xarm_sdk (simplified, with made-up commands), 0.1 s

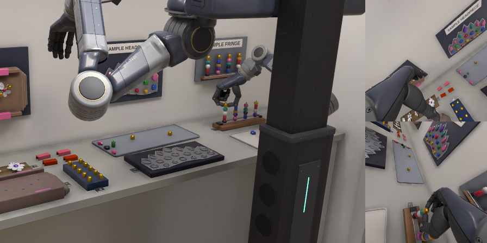R 455 -241 900, 3 4 -100, 60 80 5, 5, tips 17 31 106, 18 58 108, 6 43 73, -10 40 65, -21 39 59. L 356 401 1149, 0 0 -100, -100 0 0, 96, tips 15 12 123, 21 -106 124, 4 -106 125, -13 -107 122, -28 -104 102. Base. Camera -941 947 1434, 77 -55 -31, -57 -82 6
right.set_servo_cartesian([455.4, -240.9, 900.3, 177.2, -0.2, 143.1])
right.set_gripper_position(44)
right.move_thumb(17.3, 30.7, 105.7)
right.move_index(18.3, 58.1, 107.6)
right.move_middle(5.9, 43.2, 73.1)
right.move_ring(-9.7, 40.0, 65.3)
right.move_little(-21.2, 39.1, 58.9)
left.set_servo_cartesian([355.6, 401.3, 1148.5, 179.7, -0.1, -90.0])
left.set_gripper_position(850)
left.move_thumb(15.0, 12.0, 123.1)
left.move_index(21.1, -105.6, 124.2)
left.move_middle(4.0, -106.2, 125.3)
left.move_ring(-12.6, -106.9, 121.5)
left.move_little(-28.2, -104.4, 102.2)
base.move(0.0, 0.0, 0.0)

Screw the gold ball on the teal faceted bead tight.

right.set_servo_cartesian([454.3, -241.8, 901.0, 177.1, -0.2, 119.8])
right.set_gripper_position(0)
right.move_thumb(18.5, 35.2, 103.5)
right.move_index(19.7, 52.6, 104.7)
right.move_middle(5.9, 43.2, 70.2)
right.move_ring(-9.7, 40.0, 62.4)
right.move_little(-20.2, 39.6, 55.9)
left.set_servo_cartesian([354.4, 401.2, 1149.0, 179.8, -0.1, -90.0])
base.move(-0.1, -0.1, 0.0)
